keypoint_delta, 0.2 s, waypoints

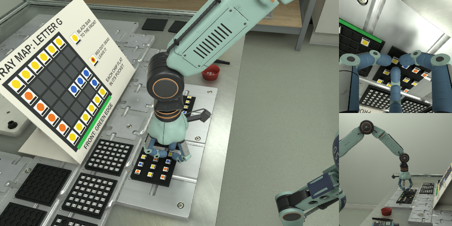R -26 590 447, -1 100 0, -26 0 -96, 16, tips 0 -16 133, 14 8 133, -14 8 133. Base. Camera 606, -3 70 71, 100 5 0

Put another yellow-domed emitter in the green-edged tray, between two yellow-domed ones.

R500504500501500504499500496t500500500i500500500m500500500
